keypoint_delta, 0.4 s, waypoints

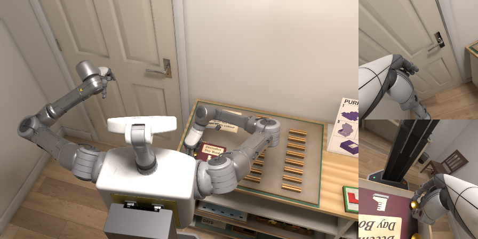R -12 1434 933, 0 100 0, -65 0 -76, 13, tips 16 36 134, 29 70 136, 5 61 133, -11 44 63. L -413 1127 1128, 0 100 0, -15 0 -99, 104, tips 9 10 133, 25 -112 135, 7 -113 135, -11 -113 131. Base. Camera 1523, -5 78 63, 100 6 0

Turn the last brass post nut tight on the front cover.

R501500498504500505495500495t500496499i500504499m499505500r500500501 L501500499499499501499499501 B500500500
